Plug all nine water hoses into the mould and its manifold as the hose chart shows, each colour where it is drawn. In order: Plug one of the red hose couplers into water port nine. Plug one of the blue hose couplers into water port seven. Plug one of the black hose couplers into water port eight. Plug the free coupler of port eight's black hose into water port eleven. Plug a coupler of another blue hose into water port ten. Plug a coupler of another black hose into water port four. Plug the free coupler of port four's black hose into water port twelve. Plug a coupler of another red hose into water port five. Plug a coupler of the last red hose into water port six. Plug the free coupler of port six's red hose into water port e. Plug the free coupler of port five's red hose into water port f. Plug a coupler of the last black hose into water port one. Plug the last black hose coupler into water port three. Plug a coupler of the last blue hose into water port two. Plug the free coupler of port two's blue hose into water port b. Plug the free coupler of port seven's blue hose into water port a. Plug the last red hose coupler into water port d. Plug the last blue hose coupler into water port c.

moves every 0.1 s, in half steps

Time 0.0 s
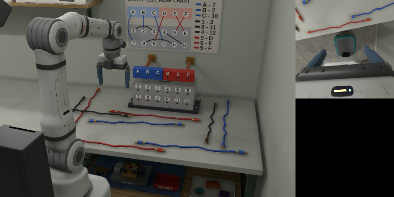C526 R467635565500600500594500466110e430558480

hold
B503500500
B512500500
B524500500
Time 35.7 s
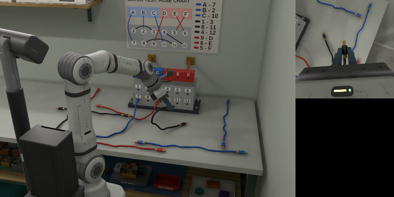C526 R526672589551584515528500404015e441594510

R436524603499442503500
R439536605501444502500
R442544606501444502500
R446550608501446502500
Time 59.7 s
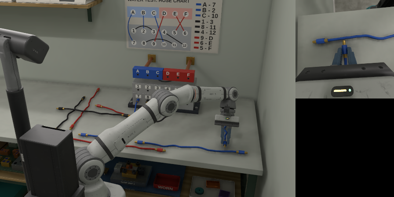C526 R592713570489585448402500520015e518650556

R521444415500468500500
R526442396500462500500
R529446389500458500500
R527450387500454500500
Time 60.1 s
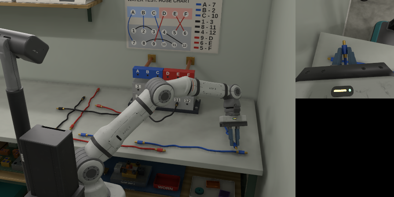C526 R597702548505585447400500490015e512632544

R525450387500452500500
R523450388500450500500
R519450393500446500500
R512450407500442500500
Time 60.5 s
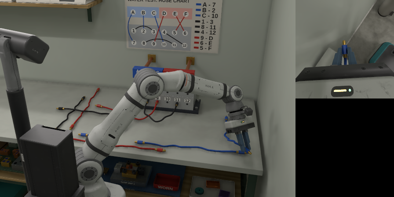C526 R601692526522585452409500458015e502617529

R501450423500442500500
R489454450500442500500
R478456476500442500500
R462460508500442500500
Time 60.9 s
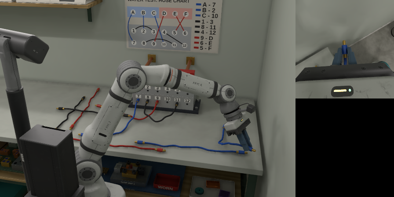C526 R598681515543585468441500420015e487606519

R449464535500440500500
R436470563501440502500
R427476583501442502500
R424484596501444502500
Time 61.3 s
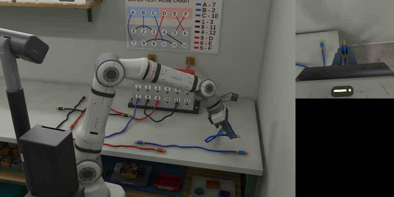C526 R584675530552585490481500402015e468598516

R424490604501448502500
R427498609501450502500
R429506612501452502500
R432512613501454502500
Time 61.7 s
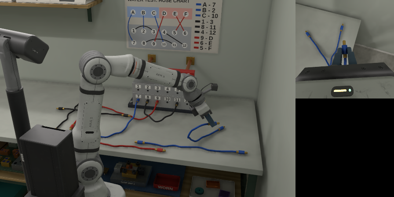C526 R569675553553585509517500402015e456595515

R433516614501456502500
R436520615501456502500
R437526617501456502500
R440530617501456502500
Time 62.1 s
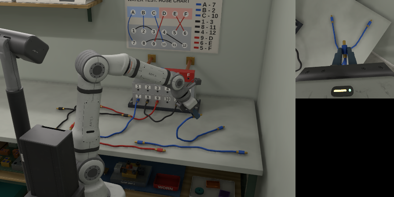C526 R555679578547585525548500412015e453595517

R442534618498456501500
R444536617498458501500
R444536617501458502500
R446538616502458503500
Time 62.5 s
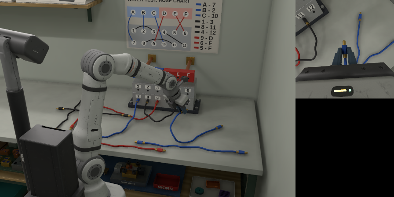C526 R543687603537585538573499431015e457596524

R447540617501460502500
R450542618501460502500
R451544617501460502500
R456544616501462502500
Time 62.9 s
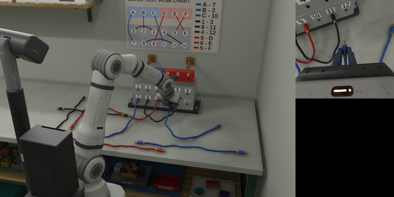C526 R533696628524585547590499455015e464600536

R459544617501466502500
R465542608501470502500
R473538591501476502500
R486530566501484502500
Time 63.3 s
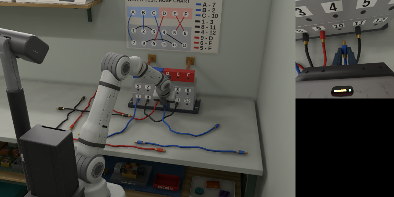C526 R527704649514585551597500474015e470608551

R495520544500492500500
R500510522
hold
hold
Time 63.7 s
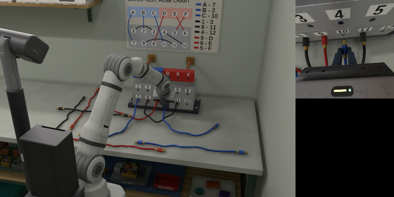C526 R527706653513585551597500476015e472611556

R500500500
hold
R499500503
R502496511
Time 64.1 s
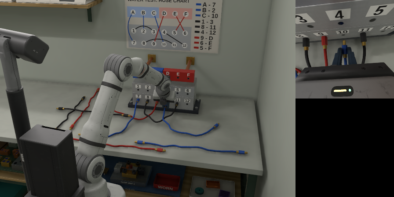C526 R527706653513585551597500476015e472611556

R502494518
R502496518
R503498515
R503500512
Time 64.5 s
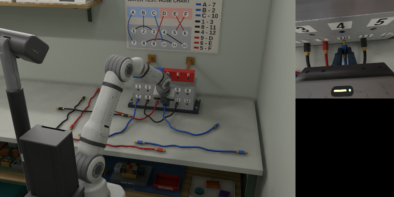C526 R527705657513585551597500476015e473612558

R503500512
R503500512
R504500514
hold
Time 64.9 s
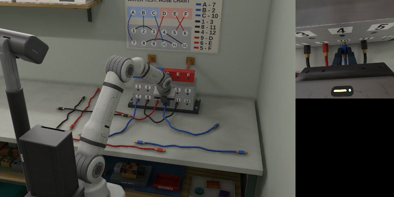C526 R528705659512585550597500477015e474614560

hold
hold
hold
R505500516
R506500525
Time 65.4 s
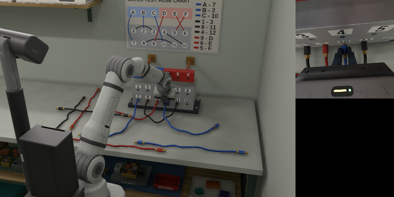C526 R528705659512586550597500477015e474614560

R508500531
R509500537
R509500537
R508500535508500497500
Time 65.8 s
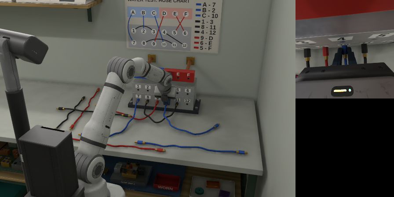C526 R528705661512587548597500477015e475616562

R507500529
R506500527
R503500515
R500500504508500497507
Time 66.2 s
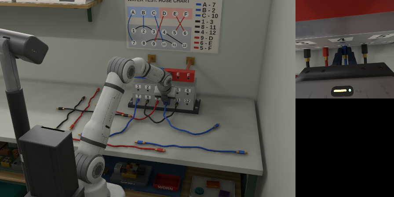C526 R528705661512586549597500477015e475616562

R500500496
R497500492
R498500489
hold
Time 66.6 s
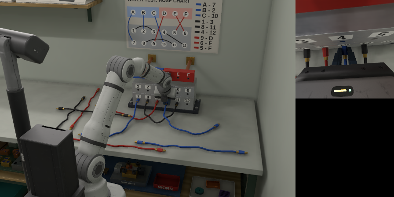C526 R528705661513585552597499477016e474614561

hold
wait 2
R497500492498500501520
R498500494
R500498496
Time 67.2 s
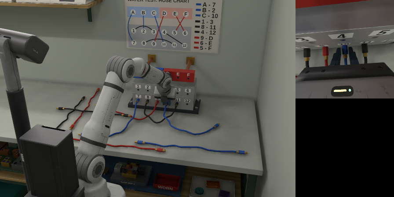C526 R528706661513585552597500477027e474614560

R499496498
R487482491500496500500
R468466483500490500500
R434462486500482500500
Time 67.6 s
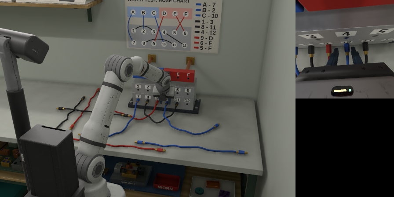C526 R525702659511585552598500480036e472612558

R401468494500472500500
R382480505500464500500
R375490509498460501500
R370498512498458501500
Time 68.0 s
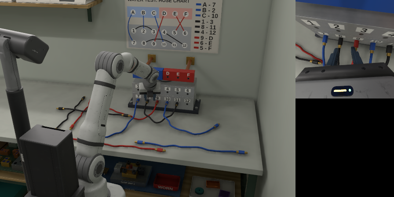C526 R501697660498585553600499504036e463607554

R368502513501458502500
R371504514501460502500
R373506513501460502500
R370510512498460501500
